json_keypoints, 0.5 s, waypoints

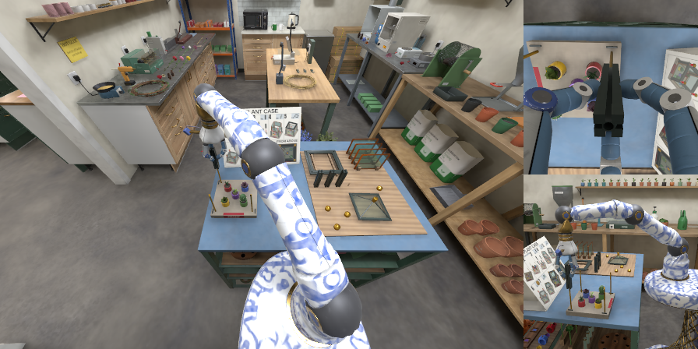R 563 347 1103, -2 8 -100, 87 -49 -5, 15, tips 0 -19 146, 15 8 146, -10 5 146. Base. Head 0 49. Camera 18 151 1605, 66 0 -75, 0 -100 0
{"arm": {"points": [565.5, 337.8, 1222.9, 548.0, 356.0, 1104.3, 578.7, 338.8, 1102.4], "thumb": [0.0, -18.5, 146.2], "index": [14.8, 8.3, 145.9], "middle": [-9.8, 5.5, 145.8]}, "base": [0.0, 0.0, 0.000], "head": [0.000, 0.849]}

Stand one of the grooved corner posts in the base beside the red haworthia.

{"arm": {"points": [565.7, 337.2, 1157.6, 554.7, 351.6, 1038.6, 572.2, 341.8, 1037.4], "thumb": [1.0, -7.6, 141.2], "index": [4.8, -2.6, 138.9], "middle": [-4.7, 1.6, 142.8]}, "base": [-0.1, -0.1, 0.000], "head": [-0.002, 0.849]}
